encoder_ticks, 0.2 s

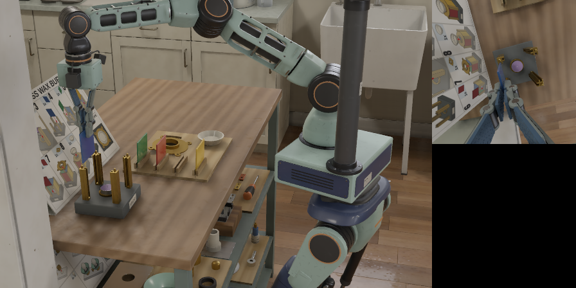R joints -19 57 56 51 -44 89 129, 516 415 217, 0 0 -100, -94 -35 0, 3. Torso joints 400. Base. Camera -626 1504 882, 51 -75 -42, -83 -56 -1
1836,2693,2690,2628,1547,3064,3513,3,400,0,0,2048

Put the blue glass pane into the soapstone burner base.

1837,2695,2689,2633,1548,3059,3512,0,400,0,0,2048
